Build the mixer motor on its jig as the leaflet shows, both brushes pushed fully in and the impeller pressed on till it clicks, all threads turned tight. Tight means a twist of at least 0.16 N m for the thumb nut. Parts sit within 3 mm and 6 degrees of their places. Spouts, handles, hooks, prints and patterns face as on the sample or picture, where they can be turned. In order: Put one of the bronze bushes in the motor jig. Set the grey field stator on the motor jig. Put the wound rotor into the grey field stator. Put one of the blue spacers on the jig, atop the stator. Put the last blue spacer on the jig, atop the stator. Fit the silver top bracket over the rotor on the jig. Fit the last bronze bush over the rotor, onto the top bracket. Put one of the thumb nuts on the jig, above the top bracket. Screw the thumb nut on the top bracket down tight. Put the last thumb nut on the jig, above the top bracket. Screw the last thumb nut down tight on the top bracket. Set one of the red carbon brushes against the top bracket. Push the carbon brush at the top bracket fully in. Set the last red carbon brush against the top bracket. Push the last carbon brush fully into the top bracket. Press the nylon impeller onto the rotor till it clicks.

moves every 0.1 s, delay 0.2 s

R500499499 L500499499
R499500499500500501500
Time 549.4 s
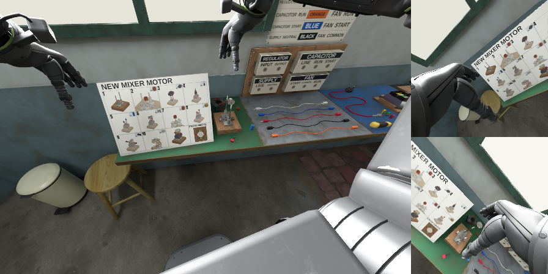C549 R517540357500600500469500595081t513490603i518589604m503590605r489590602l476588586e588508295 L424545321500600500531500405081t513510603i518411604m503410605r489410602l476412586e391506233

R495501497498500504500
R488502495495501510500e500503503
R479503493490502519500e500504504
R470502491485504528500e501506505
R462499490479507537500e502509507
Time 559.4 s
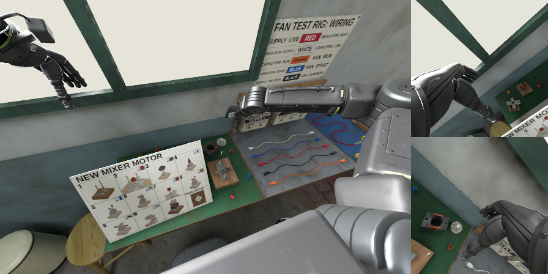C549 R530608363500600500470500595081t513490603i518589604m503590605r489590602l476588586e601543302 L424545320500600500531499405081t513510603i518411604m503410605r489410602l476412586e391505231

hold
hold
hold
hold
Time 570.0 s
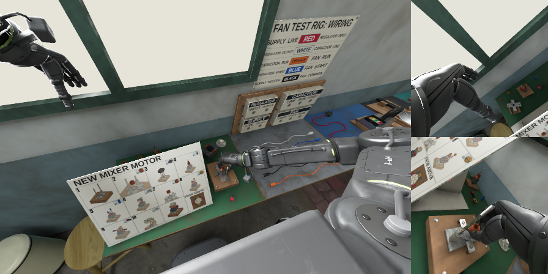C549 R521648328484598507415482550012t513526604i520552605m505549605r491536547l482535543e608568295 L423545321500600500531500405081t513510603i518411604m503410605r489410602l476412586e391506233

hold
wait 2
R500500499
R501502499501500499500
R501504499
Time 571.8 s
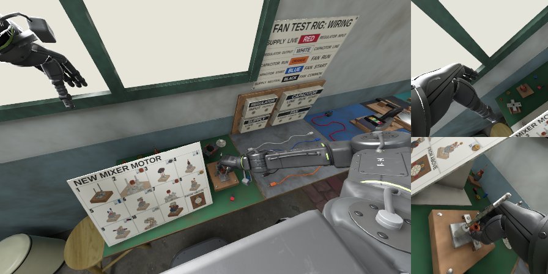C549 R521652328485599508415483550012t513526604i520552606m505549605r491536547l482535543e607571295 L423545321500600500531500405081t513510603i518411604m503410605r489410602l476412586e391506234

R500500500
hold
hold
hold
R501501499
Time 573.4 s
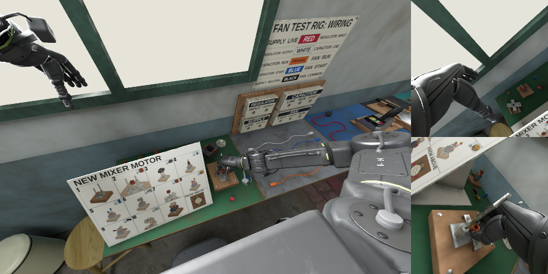C549 R521652328485599508415483550014t513526604i520554606m505551606r491536547l482535543e607571295 L423545321500600500531500405081t513510603i518411604m503410605r489410602l476412586e391506234

Rt500494500i500505499m500506499r500500501l500500501
Rt499493501i500504500r500498503l500499503
Rt499493501i500502500r500499505
Rt500497501i500499500r500499503l501498504
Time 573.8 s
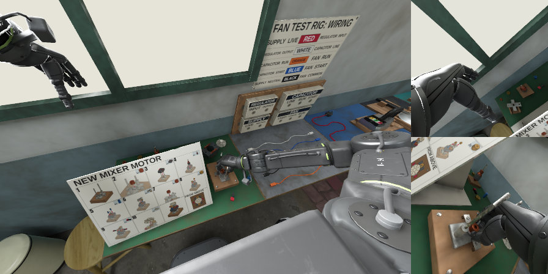C549 R521652328485599508415483550022t513522604i520558606m505555605r491535548l482535543e607571295 L423545321500600500531500405081t513510603i518411604m503410605r489410602l476412586e391506234

Rt500501500r500500502l500500503
Rt500503500r500500502
Rl500500501
Rr500500502l501500501
Rm501501501r500500502
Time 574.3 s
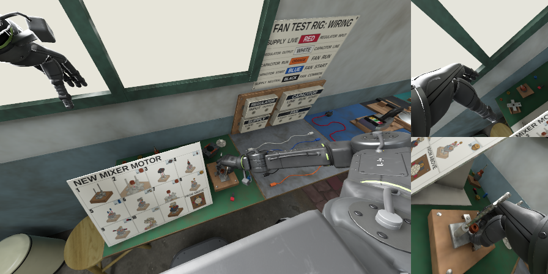C549 R521652328485599508415483550025t512520605i520558606m505557605r491534554l482533549e607571295 L423545321500600500531500405081t513510603i518411604m503410605r489410602l476412586e391506233

hold
Rl500500501
R500496499m500499500r500500501
R500491499l500499501
R500483499
R500473499
R500463499
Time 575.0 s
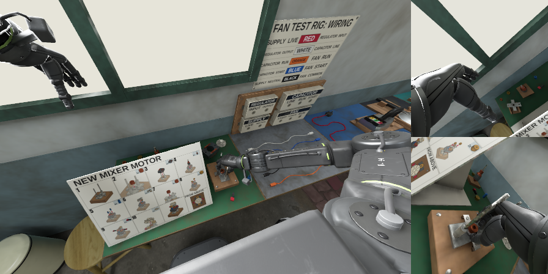C549 R521650328485598508415483550025t512521605i520558606m506558606r491534555l482533550e608570295 L423545321500600500531500405081t513510603i518411604m503410605r489410602l476412586e391506233

R500454499
R500450499
R500448499
R500454498
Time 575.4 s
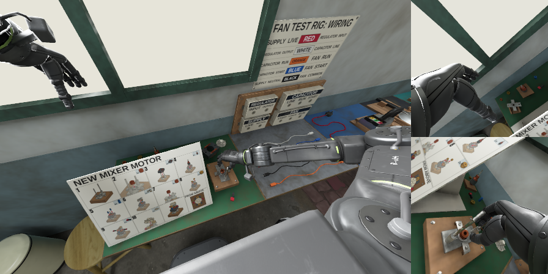C549 R522638328485598508415483550024t512521605i520558606m506558606r491534555l482533550e611562293 L423545321500600500531500405081t513510603i518411604m503410605r489410602l476412586e391506233

R499463498
R499476498
R500487499
hold
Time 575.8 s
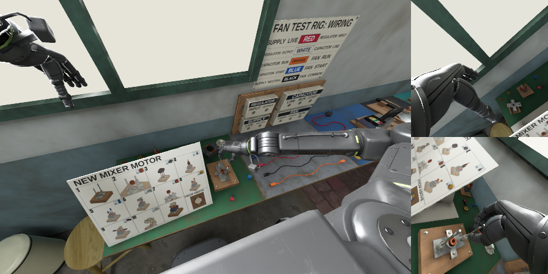C549 R521624328485599508415483550024t512521605i520558606m506557606r491534555l482533550e614558289 L423545321500600500531500405081t513510603i518411604m503410605r489410602l476412586e391506234

R500498499
hold
hold
Rt500499500i500502500
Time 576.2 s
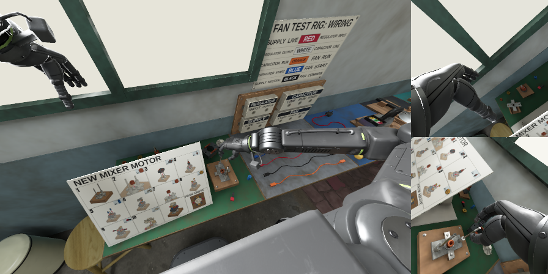C549 R522622328485599508415483550025t512521605i520558606m506557606r491534555l482533550e614558289 L423545321500600500531500405081t513510603i518411604m503410605r489410602l476412586e391506233

Rt500493501i500509501m499505500r500499504l501500501
Rt500482501i499520501m499516501r500501522l501498511
Rt500474499i498524499m498521501r498523542l499508532
Rt500476497i497521497m498523500r497551541l494535539
Ri498513497m499518498r498550524l493552524
Rr501530506l495542506
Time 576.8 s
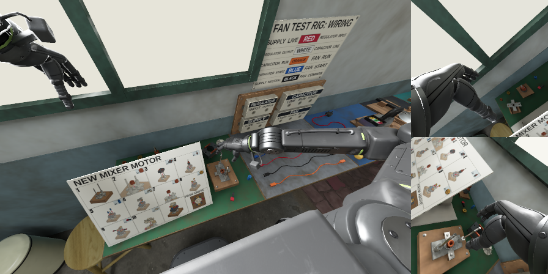C549 R522622328485599508415483550071t512497605i519583606m504578607r489553598l481540583e614558289 L423545321500600500531500405081t513510603i518411604m503410605r489410602l476412586e391506233

Rt500497500r501514498l499524495
Rr500508498l500510496
Rt500502501i500499501m500499500r500504499l501503498
R499497501500501500500t500507501i500494501m500494500r500496500l501498501
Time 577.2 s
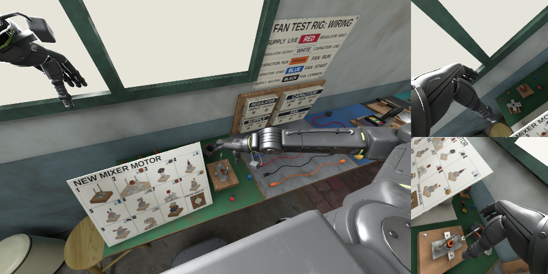C549 R522622328485599508415483550081t512489603i518589604m504589605r490588602l476585587e614558289 L423545321500600500531500405081t513510603i518411604m503410605r489410602l476412586e391506233

R498493504l500498501
R495491516501502500500t500504501i500497501m500499500l500498501
R492491530501503500500t500508501i500496501m500499500r500498500
R488497544500504499500t500501500i500499500m500498500
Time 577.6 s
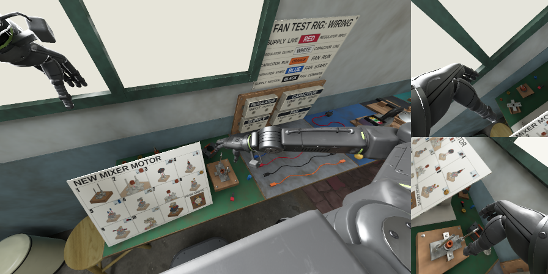C549 R521621330485598508416483551076t512496604i518584605m504584605r490584602l477584588e613557290 L423545321500600500531500405081t513510603i518411604m503410605r489410602l476412586e391506234

R485504553499506499500t500499500m500498500l500499501e470495538
R480513557499507497500
R475520556499509496500l500500501
R473529549498510495500
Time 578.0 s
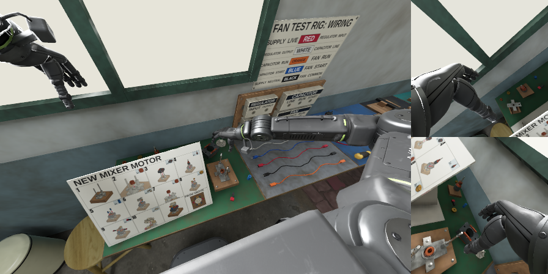C549 R517622346486599508418485556074t512496605i518582605m504583605r490583602l477583589e605556300 L423545321500600500531500405081t513510603i518411604m503410605r489410602l476412586e391506233

R473537540497512494500
R478545529496512493500
R484549519495513492500
R491546510495511493500l500502499e467521516
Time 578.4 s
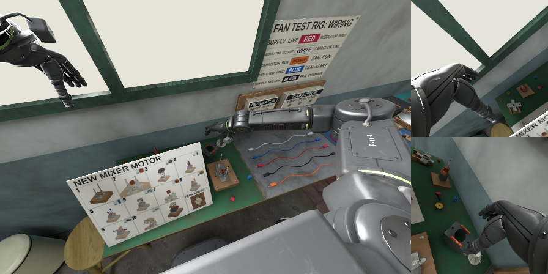C549 R509633360494600505425492565074t512496605i518583605m504583605r490583602l477581589e590560312 L424545321500600500531500405081t513510603i518411604m503410605r489410602l476412586e391506233

R496536504
R499522501499504498500
R500511499
hold
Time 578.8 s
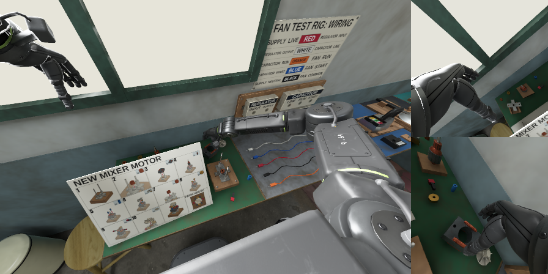C549 R507645363500600500431500572074t512496605i518583605m504583605r490583602l477582589e582566316 L424545321500600500531500405081t513510603i518411604m503410605r489410602l476412586e391505233

hold
hold
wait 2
R501504498
R501510498
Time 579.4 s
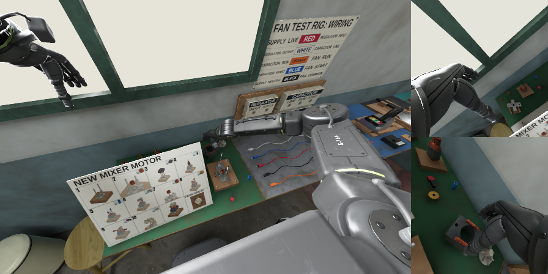C549 R506647363500600500432500573074t512496605i518583605m504583605r490583602l477582589e582567316 L424545321500600500531500405081t513510603i518411604m503410605r489410602l476412586e391506233

R501518498
R501523498
R501524499
R501522499t500502500i500497500m500497500r500498500l500497501
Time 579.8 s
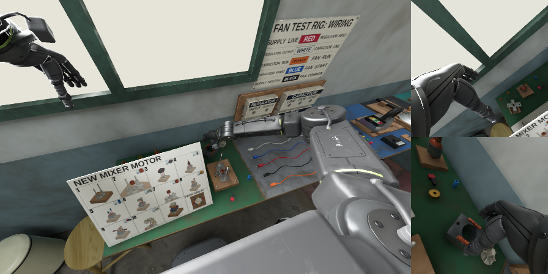C549 R507650363500600500432500573074t512496605i518583605m504583605r490583602l477582589e581570316 L424545321500600500531500405081t513510603i518411604m503410605r489410602l476412586e391506233

R500517499t500504500i500495500m500495500r500496500l500495502
R500512498500500500500i500495500m500495500r500496500l500495502
R500507498t500504500i500495500m500495500r500496500l499495501
Rt500504500i500495500m500495500r500496500l499495500
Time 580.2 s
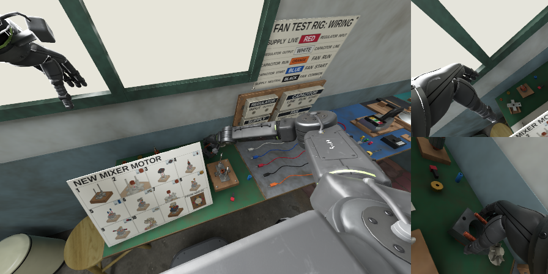C549 R507657363500600500432500573068t512499605i518579605m504579605r490580602l477576591e579574316 L424545321500600500531500405081t513510603i518411604m503410605r489410602l476412586e391506233

Ri500495500m500495500r500496500
Rt500503500i500495500m500495500r500495500l500503499
Rt500503500i500495500m500495500r500495500
R501499499t500499500i500499500m500495500r500495500
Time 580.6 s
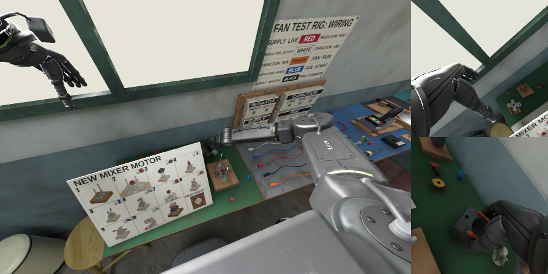C549 R507659363500600500432500573058t512503605i517573605m504573605r490575602l477571592e579574316 L424545321500600500531500405081t513510603i518411604m503410605r489410602l476412586e391506233

Rt500504500i500497500m500499500r500493500l500499500
Rt501516500i500491500m500497500r500495500
Rt502529497i500485499m500494499r500497500l500498500
Rt502531495i500484498m500492498r500497499l500498500
Rt502531495i499483498m500491499
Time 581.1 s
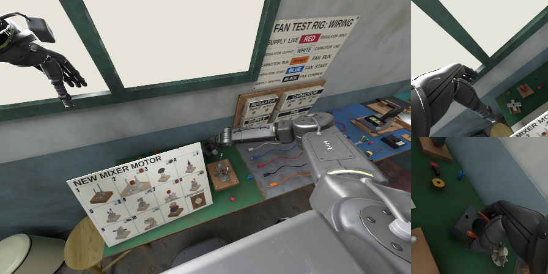C549 R507659363500600500431500573053t513505605i518571605m504571605r490571603l477573592e579574316 L424545321500600500531500405081t513510603i518411604m503410605r489410602l476412586e391506233

Rl500498500
Rm500490499r500495500
Rl500498500
hold
hold
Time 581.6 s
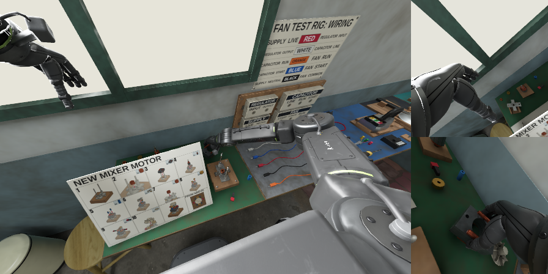C549 R507659363500600500431500573052t513506605i517571605m504571605r490571602l477571592e579574316 L424545321500600500531500405081t513510603i518411604m503410605r489410602l476412586e391506233

R500493499500499500500
R501486499500497500500t500530494m500491498l500498500
R506473498499492499500
R511459497499486499500
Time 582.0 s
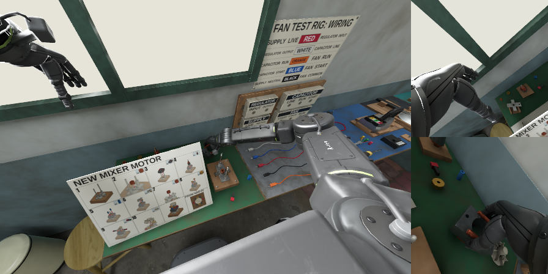C549 R507659363500600500431500572052t514506605i517571605m503571606r490571602l477570592e579574316 L424545321500600500531500405081t513510603i518411604m503410605r489410602l476412586e391506233

R519449494499481498500
R524447493499478498500t498530494i501482497l500498500e521460495
R529449492499477498500
R531452490499476498500
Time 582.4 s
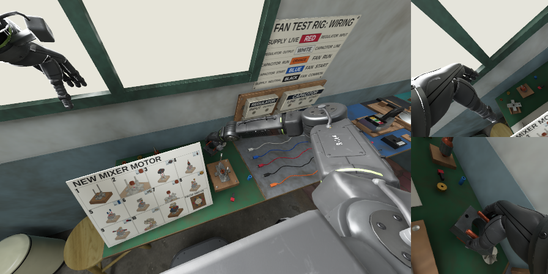C549 R511647361502600499421503561052t514506605i517571605m503571605r489570602l477570591e585561315 L424545321500600500531500405081t513510603i518411604m503410605r489410602l476412586e391505232

R532452487499475499500
R531452483499475499500
R530452478499475500500t499531495l500497501
R527454472500475500500
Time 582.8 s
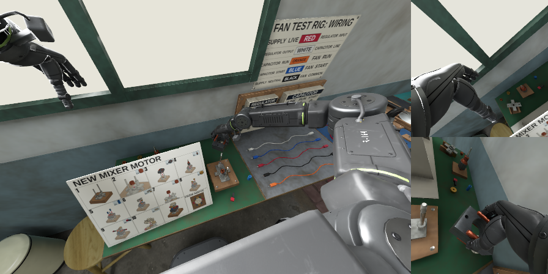C549 R523631358505600499406505535052t512505605i518570605m503570605r490570602l477570591e595556309 L424545321500600500531500405081t513510603i518411604m503410605r489410602l476412586e391505232

R522456465500476501500
R515460459500476501500i499484498l500498500
R503467454500476501500
R491474451499476502500e508495490
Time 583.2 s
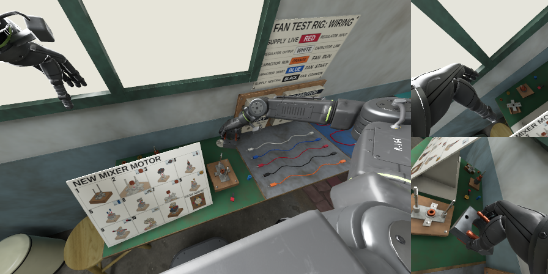C549 R530620350505600500401505511053t512505605i518570605m503570605r490570602l477570592e605554300 L424545321500600500531500405081t513510603i518411604m503410605r489410602l476412586e391505233

R479483452499476502500e499496501
R472492455499477502500e493498508
R473501464499481502500e489500512
R479508474499485502500e489502512
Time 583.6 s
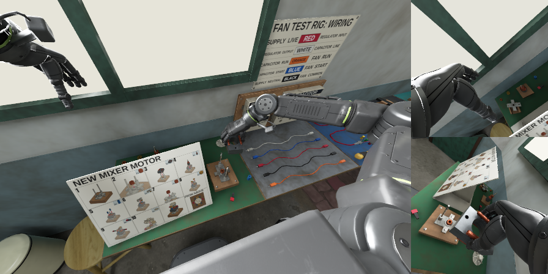C549 R527613335503600501401503485053t512505605i517570605m503570605r490570602l477570591e606553299 L423545321500600500531500405081t513510603i518411604m503410605r489410602l476412586e391505233

R488512484e491502509
R494513491
R498509495500498501500
hold
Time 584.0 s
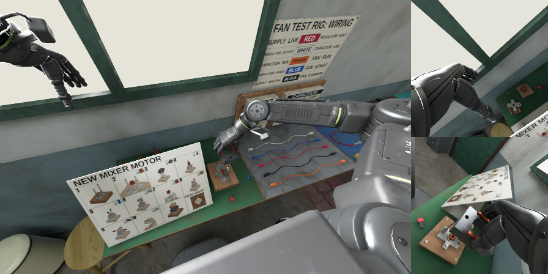C549 R521617327501600500405501469053t512505605i517570605m503570605r490570602l477570591e604554301 L424545321500600500531500405081t513510603i518411604m503410605r489410602l476412586e391505233

R500499498
hold
hold
hold
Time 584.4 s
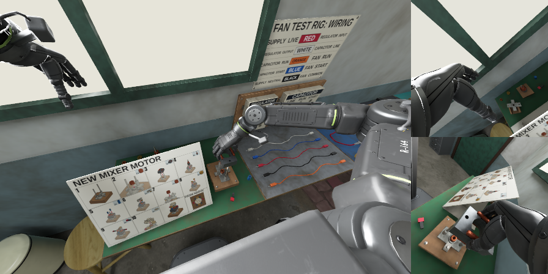C549 R521619327500600500405500468053t512505605i517570605m503570605r490570602l477570591e603554302 L424545321500600500531500405081t513510603i518411604m503410605r489410602l476412586e391505233

R499497498500501500500
R498498498499502499500
R497500497498502499500
R498501497
R498502498
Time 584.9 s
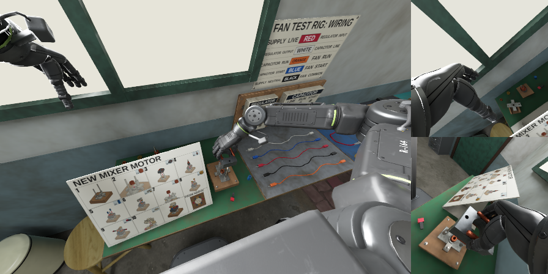C549 R520620327501600499405500470053t512505605i517570605m503570605r490570602l477570591e603554302 L424545321500600500531500405081t513510603i518411604m503410605r489410602l476412586e391505233

R499503498
R500503498
R500503498
R500503498
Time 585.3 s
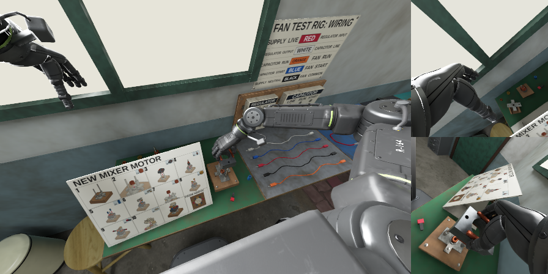C549 R520622327501600498405500470053t512505605i517570605m503570605r490570602l477570591e602555303 L424545321500600500531500405081t513510603i518411604m503410605r489410602l476412586e391505233

R500502499
R500501499
hold
hold
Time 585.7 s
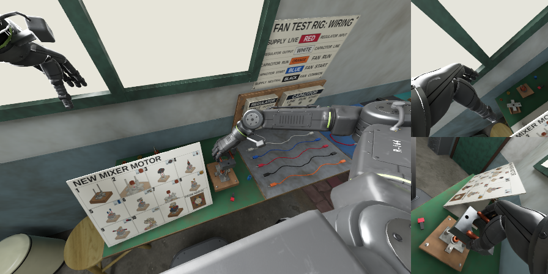C549 R520624327501600498405500470053t512505605i517570605m503570605r490570602l477570591e602556303 L424545321500600500531500405081t513510603i518411604m503410605r489410602l476412586e391505233

hold
hold
R499502498
R499508498
R499514498
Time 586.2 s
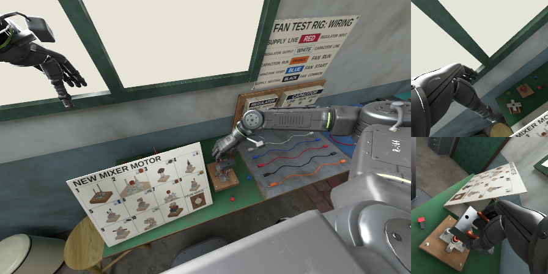C549 R520625327501600498405500470053t512505605i517570605m503570605r490570602l477570591e602556303 L424545321500600500531500405081t513510603i518411604m503410605r489410602l476412586e391505233

R500518499
R500521498
R500522498
R500522499
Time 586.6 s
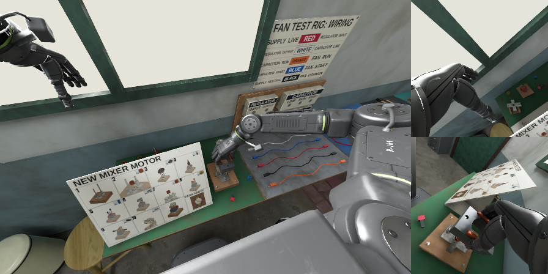C549 R520631327501600498405500470053t512505605i517570605m503570605r490570602l477570591e601559304 L424545321500600500531500405081t513510603i518411604m503410605r489410602l476412586e391505233

R499522499e491507507
R499519498
R500515498m501491498l499497501
R500510499
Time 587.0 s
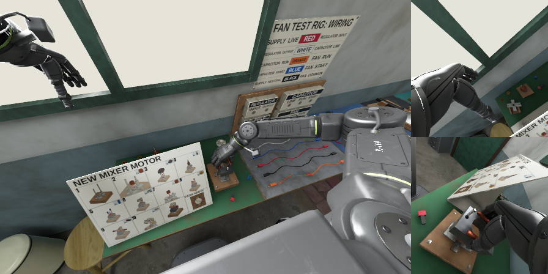C549 R520641326501600498405500470053t512505605i517570605m503570605r490570602l477570591e599562306 L424545321500600500531500405081t513510603i518411604m503410605r489410602l476412586e391505233

R500506499
Rl500499500
hold
hold
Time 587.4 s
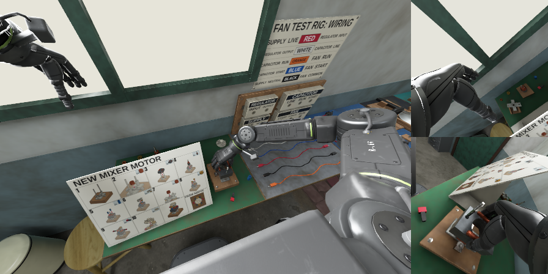C549 R520644327501600498405500470053t512505605i517570605m504570605r490570602l476570592e598563306 L424545321500600500531500405081t513510603i518411604m503410605r489410602l476412586e391506233

hold
R500500499t499516499i500492499m500496499r500498500l500499500
Rt499500500i499500500m500499500r500499500l500500501
Rt500499500i500501500m500501500r500501500l500501500
Rt500499500i500502500m500502500r500502500l500502500
R500500499t500499500i500502500m500503500r500503500l500503500
Rt500498500i500503500m500503500r500504500l500503500
Rt500496500i500506500m500506500r500506500l500505499
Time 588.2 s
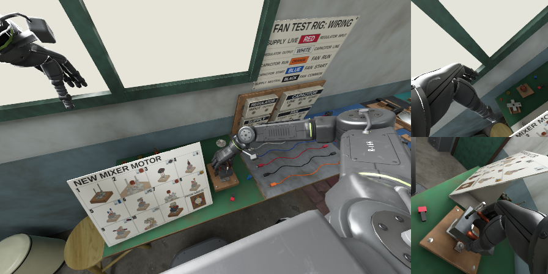C549 R520644327501600498405500470057t512502605i517572605m504572605r489572602l477572592e598563307 L423545321500600500531500405081t513510603i518411604m503410605r489410602l476412586e391506233

Rt500498500r500505500l500506498
Rt501500500i501503500
hold
R500497499
